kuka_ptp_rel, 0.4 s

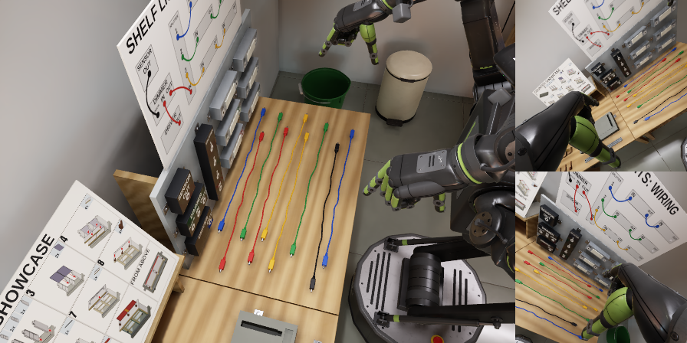R joints 150 14 -100 73 -67 93 -122, 426 -17 485, 0 0 -100, 100 0 0, 72, tips 15 -12 123, 16 105 124, 6 44 75, -10 40 66, -22 39 60. L joints 22 131 30 98 131 -93 26, 275 329 484, 0 -1 -100, -100 0 0, 72, tips 15 12 123, 16 -105 124, 6 -44 75, -10 -40 66, -22 -39 60. Torso joints 350. Base. Camera 369 745 1066, 22 -56 -80, -95 -30 -5

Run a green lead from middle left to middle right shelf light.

R: PTP_REL {A1 0.05, A2 0.45, A3 0.00, A4 0.36, A5 0.00, A6 -0.04, A7 -0.01}
R: GRIP(71.9)
L: PTP_REL {A1 -0.09, A2 0.33, A3 0.20, A4 0.07, A5 0.21, A6 0.09, A7 0.21}
L: GRIP(71.9)
SET_base({forward 18.6, left 60.0, turn_left 1.10})
